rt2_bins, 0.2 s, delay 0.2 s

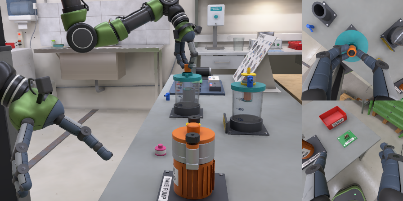R 495 -294 129, 69 -24 -68, -33 -94 0, 126, tips 0 -75 146, 12 74 147, -12 74 147. L 450 459 193, 8 12 -99, 82 -57 0, 14, tips 0 16 145, 12 -16 147, -12 -15 146. Base. Camera 810 -653 351, -41 88 -25, 91 41 -2

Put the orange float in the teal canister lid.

0 128 128 128 128 128 128 0 128 128 128 128 128 128 128 128 128 128 128 125 128 128 128 255 128 128 128 128 128 128 128 128 128 128 128 128
